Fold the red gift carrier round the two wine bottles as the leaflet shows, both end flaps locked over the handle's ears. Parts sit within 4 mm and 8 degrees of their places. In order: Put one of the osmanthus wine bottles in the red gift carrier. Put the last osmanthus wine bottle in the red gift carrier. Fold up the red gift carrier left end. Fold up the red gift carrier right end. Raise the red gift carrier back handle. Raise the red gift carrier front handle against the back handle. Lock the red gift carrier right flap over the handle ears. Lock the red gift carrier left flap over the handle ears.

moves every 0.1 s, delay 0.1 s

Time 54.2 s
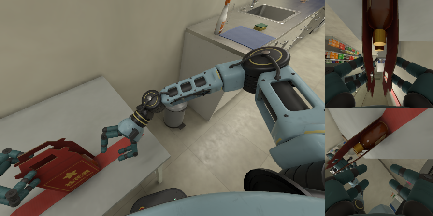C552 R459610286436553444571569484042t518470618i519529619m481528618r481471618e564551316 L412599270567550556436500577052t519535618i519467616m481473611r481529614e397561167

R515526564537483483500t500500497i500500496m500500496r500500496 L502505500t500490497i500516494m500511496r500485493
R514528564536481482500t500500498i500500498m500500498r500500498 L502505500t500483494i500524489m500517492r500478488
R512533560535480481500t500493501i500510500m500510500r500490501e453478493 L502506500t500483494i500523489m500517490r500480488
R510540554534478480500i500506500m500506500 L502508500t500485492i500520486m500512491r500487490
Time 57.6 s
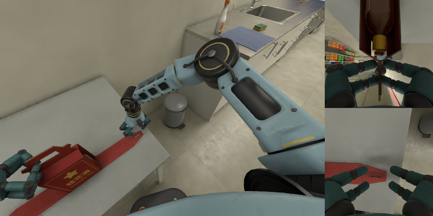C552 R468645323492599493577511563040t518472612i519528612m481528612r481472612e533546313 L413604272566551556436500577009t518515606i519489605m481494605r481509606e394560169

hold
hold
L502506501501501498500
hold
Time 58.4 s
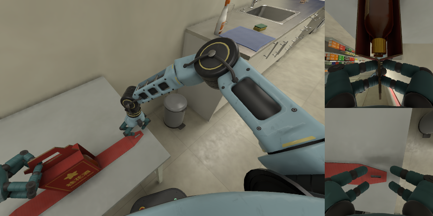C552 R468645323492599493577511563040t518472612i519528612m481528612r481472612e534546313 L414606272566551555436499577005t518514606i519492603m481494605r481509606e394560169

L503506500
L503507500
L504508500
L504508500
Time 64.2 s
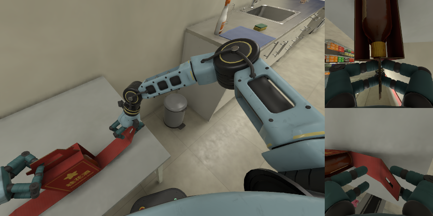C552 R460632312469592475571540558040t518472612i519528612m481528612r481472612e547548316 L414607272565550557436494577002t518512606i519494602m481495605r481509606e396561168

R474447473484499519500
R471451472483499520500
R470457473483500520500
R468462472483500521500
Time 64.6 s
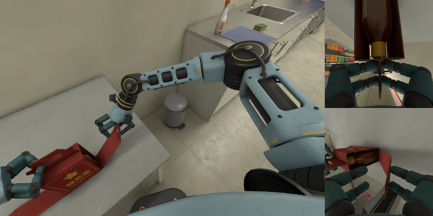C552 R452615303452578460560562550040t518472612i519528612m481528612r481472612e551550316 L414607272565550557436494577002t518512606i519494602m481495605r481509606e395561168

R466467471483500521500
R465473470483500520500
R466477470484500519500
R469484473487500515500e484527494
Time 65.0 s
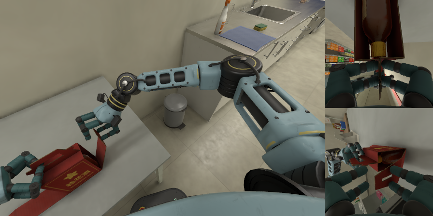C552 R440601293436555446542584535040t518472612i519528612m481528612r481472612e550559316 L414607272565550557436494577002t518512606i519494602m481495605r481509606e395561168

R474489476491500511500
R478493481
R482496484
R486498486499501502500
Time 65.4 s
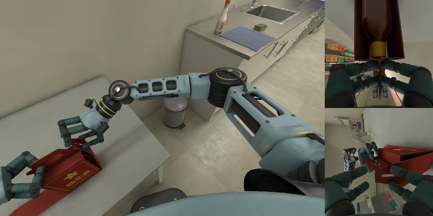C552 R430597285430539441530592525040t518472612i519528612m481528612r481472612e545566314 L414607272565550557436494577002t518512606i519494602m481495605r481509606e396561168

R489500489
R492501492
hold
R501499500
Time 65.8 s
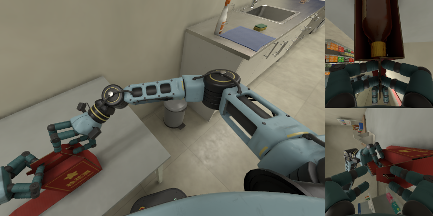C552 R426596281429538441529593524040t518472612i519528612m481528612r481472612e541567313 L414607272565550557436494577002t518512606i519494602m481495605r481509606e396561168

R505497502
R506496503m500501501
hold
hold
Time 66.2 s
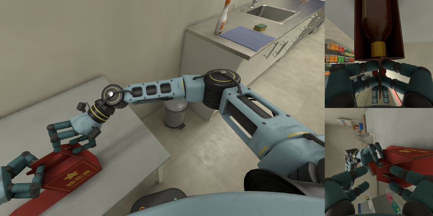C552 R426596282428538441529593524040t518472612i519528612m481528612r481472612e542566314 L414607272565550557436494577002t518512606i519494602m481495605r481509606e396561168

hold
hold
R500501499 L502500500i500503499
R499501498 L502499499t500501500i500498503m500501498r500496497
R498502497 L501498499t500510504i500487508m500488505r500509504
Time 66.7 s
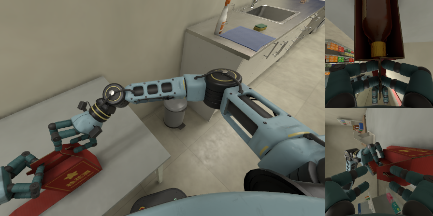C552 R427595282428538441529593524040t518472612i519528612m481528613r481472612e542566314 L414607272565550557436494577002t518512606i519494602m481495605r481509606e396561168

R498502497 L501497499t500515506i500481509m500479507r500518506
R499501497 L501496499t500516506i500478509m500478507r500520506
L500496498501500500500t500513505i500478509r500514504
L494494492t500507502i500480507m500492502
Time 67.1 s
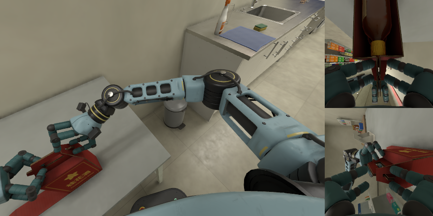C552 R426596281429538441529593524040t518472612i519528612m481528613r481472612e542567313 L414606272565550557437495577025t518524611i519483607m481479611r481522611e396560168

L485492485t500501501i500483506r500502501e511504491
Rm500500499 L471491473t500499499i500487504e515504489
L459492464501501501500i500494501e516504488
L452498459502504508500i500501498e512502492
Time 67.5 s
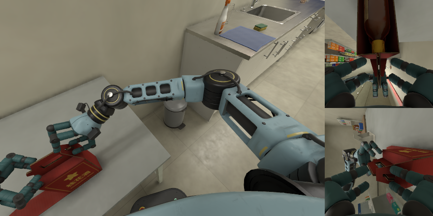C552 R426596281429538441529593524040t518472612i519528612m481528613r481472612e541566313 L410604268565549558436494577044t519529613i519469615m481472613r481528612e399561165

L451504459503509515500i500503497e507501495
L454510464505514524500
L459515469505519531500i500502499
L462519473505523535500
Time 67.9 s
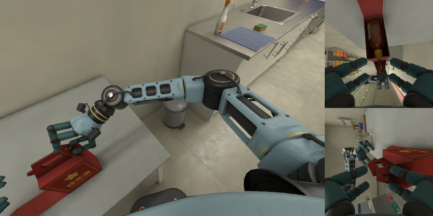C552 R426596281428538441529593524040t518472612i519528612m481528612r481472612e541567313 L394605256562556555443484581040t519528612i519471613m481472613r481528613e402562163

L465522475505526536500
L466525476504528535500e494501505
L466526477502530534500
L467527478501531533500
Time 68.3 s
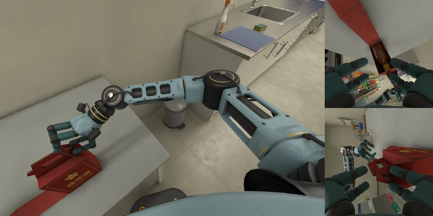C552 R426597281428538441529593524040t518472612i519528612m481528612r481472612e541567313 L382613247551574544476463590040t519528612i519472613m481472613r481528613e401561163

L467528478499533532500
L468529479498534530500
L470531480496535529500e491497507
L474535482495536527500e490496508
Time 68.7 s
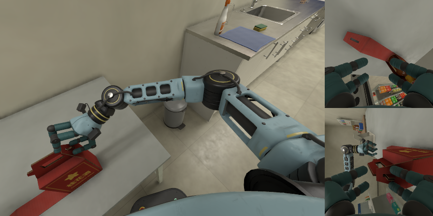C552 R426597281428538441529593524040t518472612i519528612m481528612r481472612e541567313 L372621241538587531515461591039t519528612i519472613m481472613r481528613e399560165

L478539486493536526500e489496509
L485546490492534523500e487496511
L492549494492530519500e485498514
L498538497494521513500
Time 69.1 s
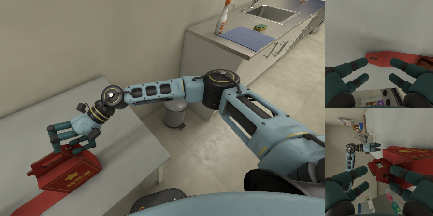C552 R426596281428538441529593524040t518472612i519528612m481528612r481472612e541567313 L363634235518598513562478576039t519528612i519472613m481472613r481528613e396559168

hold
hold
hold
hold
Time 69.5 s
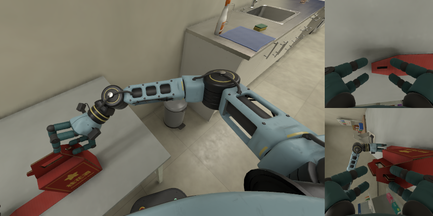C552 R426596281428538441529593524040t518472612i519528612m481528612r481472612e542567313 L362644234509599506576490564039t519528612i519472613m481472613r481528613e393559170

hold
L502508501501500500500
L503515501
L503519502501501501500
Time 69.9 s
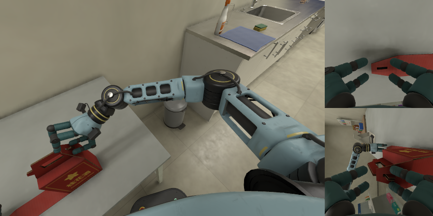C552 R426596281428538441529593524040t518472612i519528612m481528612r481472612e541567313 L362645235509599506577490564039t519528612i519472613m481472613r481528613e393559171

L503517501501500501500
L504511502
L505506503
L506502504
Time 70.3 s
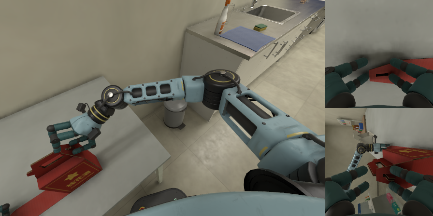C552 R426596281428538441529593524040t518472612i519528612m481528612r481472612e541567313 L363650235508599507577490563039t519528612i519472613m481472613r481528613e391559172

L507500504
L506499504
L504498502m500501500
L503495502
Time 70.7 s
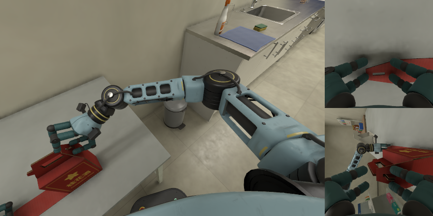C552 R426596281428538441529593524040t518472612i519528612m481528612r481472612e541567313 L364650237508599506577490563039t519528612i519472613m481471613r481528613e391559173

L503491502
L504485502m500502498e504501496
L505481503e506500493
Rm500501501 L507478504m500503497e506502494
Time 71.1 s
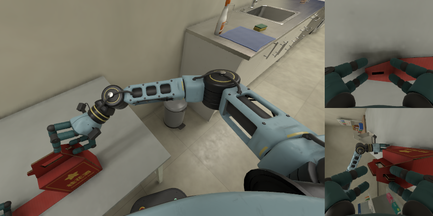C552 R426596281428538441529593524040t518472612i519528612m481528612r481472612e542567313 L365648237508599507577490563039t519528612i519472613m481470614r481528613e391558172

Ri500501501 L509478506m500504497e504500496
Rm500501501 L510479508
L511481508m500503497
L509486506m500503497
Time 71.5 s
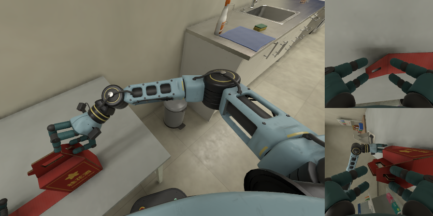C552 R426596282428538441529593524040t518472612i519528612m481528612r481472612e542566313 L366641239508599507577490563039t519528612i519472613m481471613r481528613e393559170

L506491504
L499501498501500499500
Ri500501501m500501501 L492509492502500498500
L486516487504500496500
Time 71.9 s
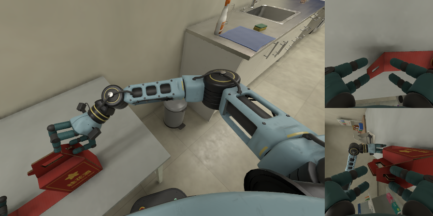C552 R426596281428538441529593524040t518472612i519528612m481528612r481472612e541566313 L367639239508599507577489563039t519528612i519472613m481474610r481528613e393558170

L484520485506500494500m500500501
L486522487507500492500m500498502e500512502
Rm500501501 L491522490508500491500e499512503
L495517494e499511503
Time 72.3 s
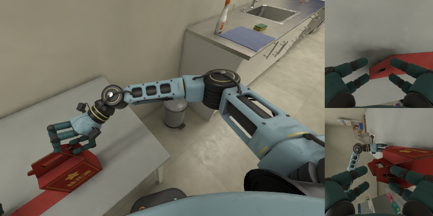C552 R426596281429538441529593524040t518472612i519528612m481528612r481472612e541566313 L363645236515598513576480562039t519528612i519472613m481473611r481528613e393560170

Le499506502
hold
hold
hold
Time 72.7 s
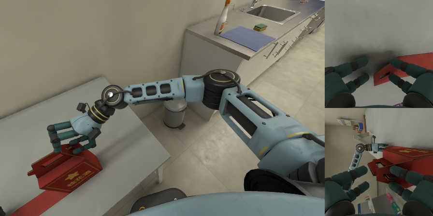C552 R426596281429538441529593524040t518472612i519528612m481528612r481472612e541566313 L362649235519597517575474561039t519528612i519472613m481472612r481528613e393562171

L505500499
L510501500
L513500501
L515498503
L514493505
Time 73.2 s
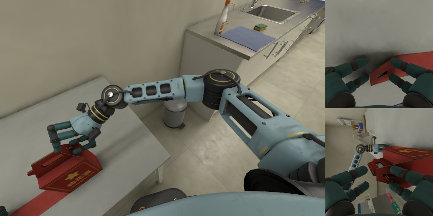C552 R426596281429538441529593524040t518472612i519528612m481528612r481472612e541566313 L365649235519597517575475561039t519528612i519472613m481472612r481528613e394562170

Rm500502501 L513487507500500499500
L514481508501500498500
L515475508503500496500
L516467508507500492500e511501490
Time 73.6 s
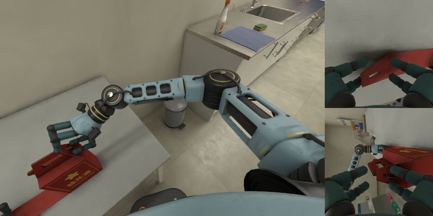C552 R426596281429538441529593524040t518472612i519528612m481528612r481472612e541566313 L368646237520597517575474561039t519528612i519472613m481472612r481528613e395561169

L517459508510500488500e513504489
L519452510513500485500e514506489
L523447512514500483500e513508491
L527444515515500482500e512508492
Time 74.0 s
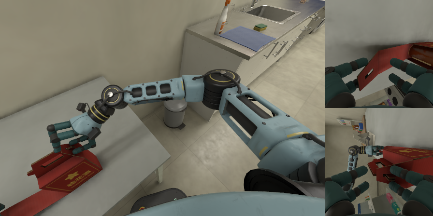C552 R426596281429538441529593524040t518472612i519528612m481528612r481472612e541566313 L374632241531591527570459558039t519528612i519472613m481472612r481528613e398561165

L530444518515500481500e510509494
L531448521516501481500e507509496
L532454523516501480500e504511499
L532459524516501480500e502515502
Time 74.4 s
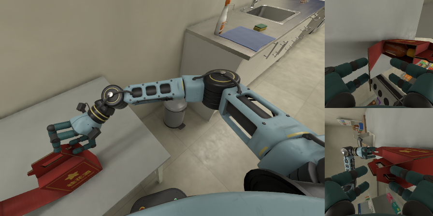C552 R426596281429538441529593524040t518472612i519528613m481528612r481472612e541566313 L384615247548578540560437549039t519528612i519472613m481472612r481528613e402563163

L533463526516500480500
L534467527517500480500
L535471528517500480500
L535476527516500481500
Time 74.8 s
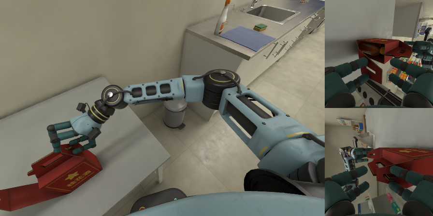C552 R426596281429538441529593524040t518472612i519528613m481528612r481472612e541566313 L394603256563558552545419537039t519528612i519472613m481472612r481528613e403568163

L533481526514500483500e497504503
L529487522510500488500e495499503
Rm500502500 L524492518
L519496514
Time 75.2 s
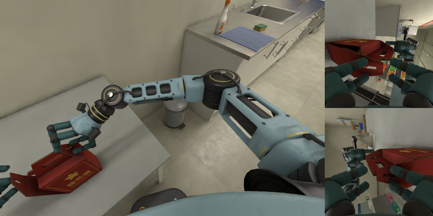C552 R426596281429538441529593524040t518472612i519528613m481528612r481472612e541566313 L405597264571539559530408525039t519528612i519472613m481472612r481528613e403570164

L516498512
Ri500501500 L513499510
L512499508
L509500505
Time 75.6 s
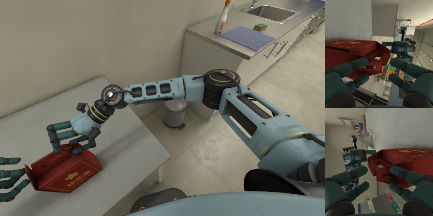C552 R426596281429538441529593524040t518472612i519528612m481528612r481472612e541566313 L409596268572537559529407524039t519528612i519472613m481472612r481528613e401569165

L507501504
hold
Rm500502501
Li500499500
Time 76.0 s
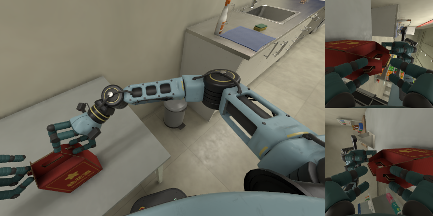C552 R426596282429538441529593524040t518472612i519528612m481528612r481472612e541566313 L411596269571537559529407524039t519528612i519473612m481472612r481528613e401569166

hold
Lm500499501
hold
R503499501t501491509i500516515m500518515r500486514 L500499498t500511511i500483515m500484515r500513513
R509497506t502480518i500531520m500533520r500475519 L494497493t500523518i500469520m500469520r500524518
R516495511t501478517i500532519 L487495487t500520517i500468520m500468520
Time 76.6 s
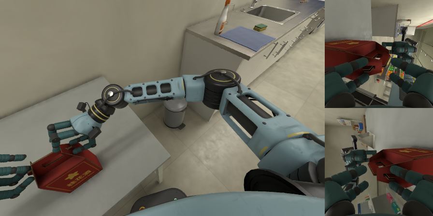C552 R426595282428538441529593524046t520468617i519529617m481529617r481467618e542566314 L410596269571538559529407524045t518533618i519472616m481472616r481533618e400569166

R520496515499499500500t499486510i500526512m500528512 L482496484i500472513m500472514
R522494519t498492503i500514503 L477495482t500506503i500480504m500479504r500506503e507504496
R530487525i500500499m500503499r500498501 L471488477i500497499m500495499e507503496
R536485527i500496498m500496498 L470484471i500503498m500502498e506501496
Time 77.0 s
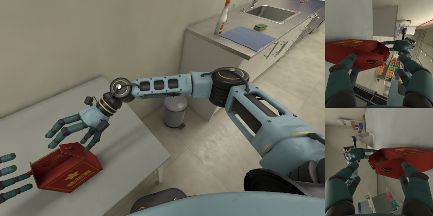C552 R433594287429538441530592524094t519448631i519558633m481558633r481447631e547565314 L404594264571538559529407524092t518551631i519442633m481443634r481552631e403568164

R537484526m500495498 L469483469m500504498e503499498
R536484527 L468484470
R534484528i500499499 L466485471i500501499
R529487524 L472487476
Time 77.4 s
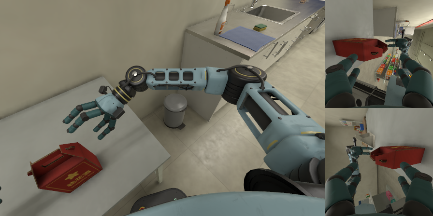C552 R444589296429538441529593524091t518447631i519554631m481553632r481447631e557564316 L393590255571537559529407524090t518553631i519446632m481447632r481553631e404569163

L482491484
R511496506
hold
R502499500
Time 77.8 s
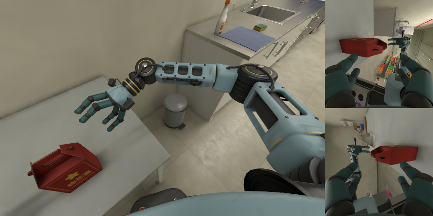C552 R450587301429538441529593524090t518447631i519553631m481553631r481447631e563563315 L387587250571537559529407523090t518553631i519447631m481447632r481553631e403568164

hold
hold
hold
hold
